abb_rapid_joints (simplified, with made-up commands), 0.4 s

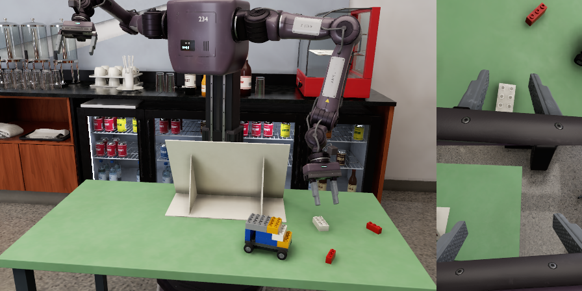R joints 90 128 -61 136 -66 28 -95, 345 -394 546, 60 28 -75, 46 -89 4, 110. L joints 59 90 -136 101 16 -29 -63, 269 546 106, 45 32 -83, 58 -81 0, 51. Torso joints 859. Base. Camera 1428 721 633, -86 -42 -29, -44 90 1
T_ROB_R: MoveAbsJ [90.2,127.5,-61.3,135.7,-66.4,28.3,-94.6], v10, fine, tool0;
T_ROB_R: g_MoveTo 110.0;
T_ROB_L: MoveAbsJ [59.5,90.1,-136.4,100.8,16.5,-29.2,-62.5], v10, fine, tool0;
T_ROB_L: g_MoveTo 50.6;
Set_torso [859.4];
Set_base [0.0,0.0,0.0];

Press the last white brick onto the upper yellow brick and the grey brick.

T_ROB_R: MoveAbsJ [90.3,127.7,-61.6,135.8,-66.2,28.1,-94.7], v10, fine, tool0;
T_ROB_L: MoveAbsJ [33.0,83.2,-124.0,98.4,32.5,-31.6,-66.7], v300, fine, tool0;
Set_torso [860.8];
